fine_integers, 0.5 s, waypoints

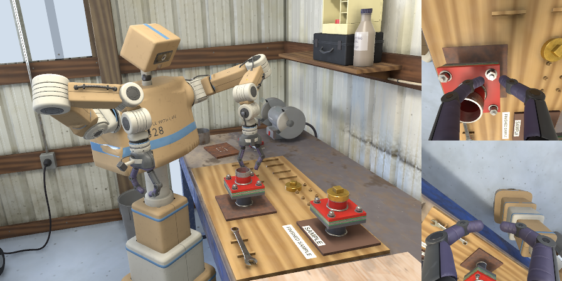R 301 -304 242, 0 1 -100, -100 0 0, 24, tips 0 -21 130, 0 20 130. L 345 209 155, 0 1 -100, 65 76 0, 24, tips 0 21 146, 0 -20 146. Base. Camera 1109 -952 740, -61 73 -32, 78 62 -7
30093,-30378,24192,-22150,22220,55,2441,0,-2079,13014,0,2021,13028,34484,20895,15510,-10869,-29464,-80,2410,0,2057,14647,0,-2012,14634,0,0,0

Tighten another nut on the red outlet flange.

30095,-30374,24188,-22153,22224,56,2450,0,-2083,13006,0,2032,13020,34379,20847,13662,-10740,-29515,107,2429,0,2066,14646,0,-2023,14629,-1,-5,-1
